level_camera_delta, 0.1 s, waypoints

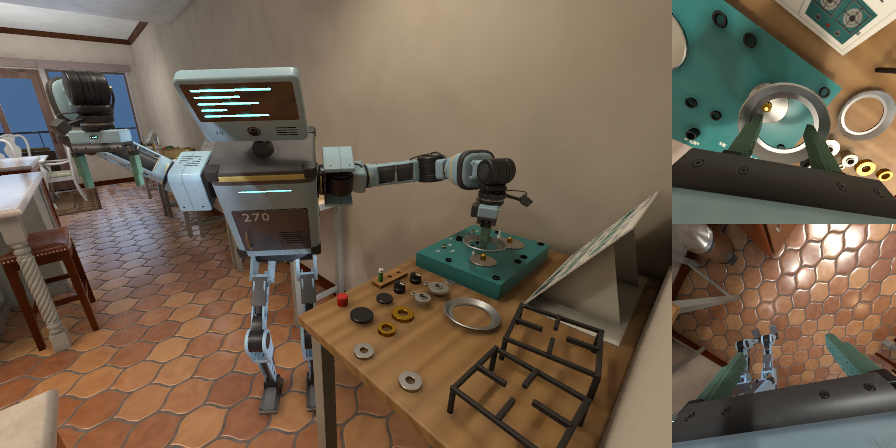R -549 147 724, 0 100 0, -100 0 -6, 110. L 423 368 798, 0 100 0, -51 -1 -86, 57. Base. Camera 1343, -1 35 94, 100 2 0

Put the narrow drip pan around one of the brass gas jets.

R500500500 L515511521501499500503 B500500500
